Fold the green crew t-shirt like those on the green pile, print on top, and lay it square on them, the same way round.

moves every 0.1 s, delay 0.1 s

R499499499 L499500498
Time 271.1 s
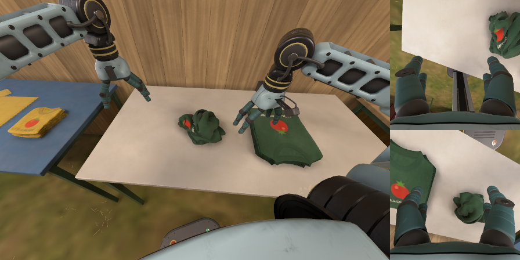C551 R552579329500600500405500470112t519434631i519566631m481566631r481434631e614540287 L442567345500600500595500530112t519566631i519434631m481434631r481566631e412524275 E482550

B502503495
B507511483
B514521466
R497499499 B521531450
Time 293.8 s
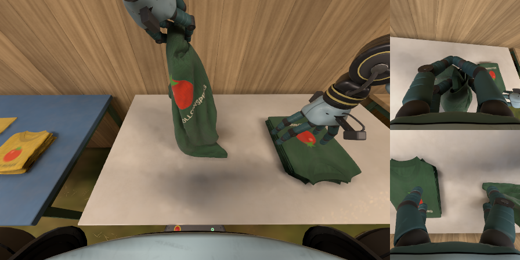C552 R578579309500600500400500500112t519434631i519566631m481566631r481434631e625539251 L489523346532565569594468486000t519501631i519492633m481503627r481522630e403510281 E500552

hold
hold
hold
hold
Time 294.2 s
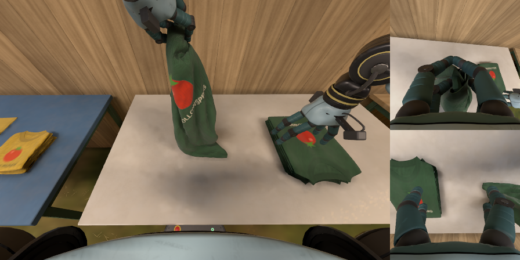C552 R578579309500600500400500500112t519434631i519566631m481566631r481434631e625539251 L489523346532565569594468487000t519501631i519492633m481503627r481522630e403510281 E500552

hold
R499498499 L498498498e500496498
R499494499e500493501 L498494498e500492498
R499488499e500487501 L499488498e500487499
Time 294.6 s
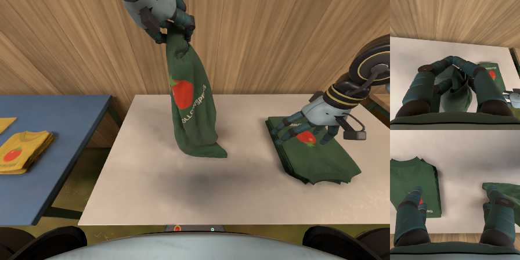C552 R578579309500600500400500500112t519434631i519566631m481566631r481434631e625539251 L489523346532565569594468487000t519501631i519492633m481503627r481522630e403510281 E500552

R499482499e500481501 L499482498e500482500
R499476499e500476501 L499477499e501477501
R499471499e500473501 L499471499e501474501
R499466499e499470501 L499467499e502472501
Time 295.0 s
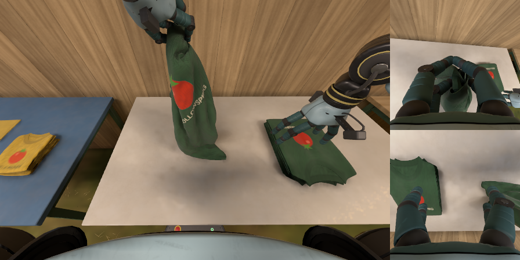C552 R578578309500600500400500500112t519434631i519566631m481566631r481434631e625540251 L489523346532565569594468487000t519501631i519492633m481503627r481522630e403511280 E500552

R499468498e499471501 L499468498e502472501
R499469499e499471501 L499469498e501472500
R499473499e500473501 L499472498e500473500
R499473499e500472501 L499473499e500473501
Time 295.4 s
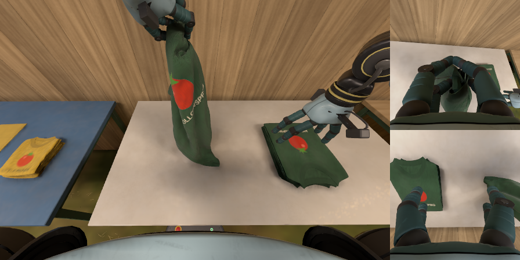C552 R578577309500600500400500500112t519434631i519566631m481566631r481434631e625540251 L489522346532565569594468487000t519501631i519492633m481503627r481522630e404511280 E500552

R500472499e500471501 L499471499e500473501
R500472498e500471500 L499472499e500473501
R499471498e500471501 L499471498e500473500
R499473498e500472501 L499473498e500473500
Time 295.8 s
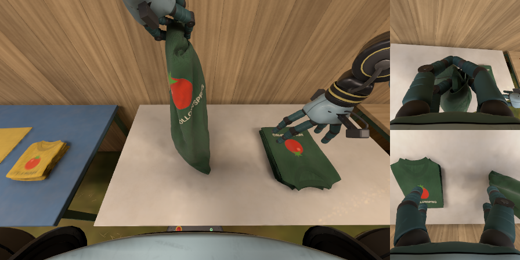C552 R579577309500600500400500500112t519434631i519566631m481566631r481434631e625540251 L489522346532565569594468487000t519501631i519492633m481503627r481522630e404511280 E500552

R499472499e500472501 L499472498e500473500
R499473499e500473501 L499473498e500473501
R499471499e500471501 L499471498e501472501
R499471499e500471501 L499470498e500472501
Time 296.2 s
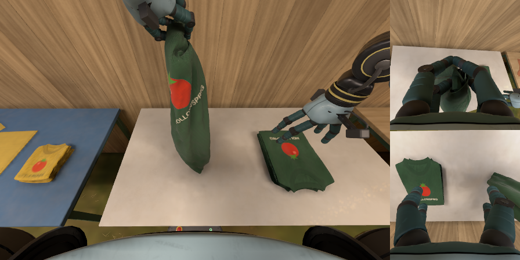C552 R578577309500600500400500500112t519434631i519566631m481566631r481434631e625540251 L489522346532565569594468487000t519501631i519492633m481503627r481522630e404511280 E500552

R499471498e500470501 L499470499e500472500
R499472498e500471501 L499472498e500473500
R499473498e500472501 L499473498e500474500
R499472499e500472501 L499473498e500474501
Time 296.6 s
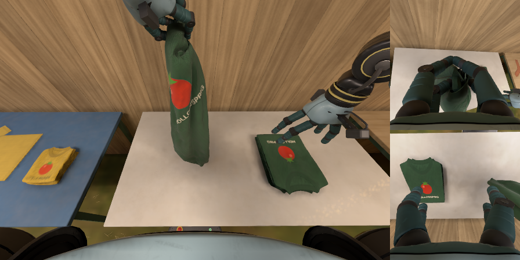C552 R578577309500600500400500500112t519434631i519566631m481566631r481434631e625540251 L489522346532565569594468487000t519501631i519492633m481503627r481522630e404510280 E500552

R499472499e500472501 L498472499e500473501
R499471499e500471501 L498471499e500472501
R499471499e500471501 L499471498e500472500
R499472498e500472501 L499472498e500473500
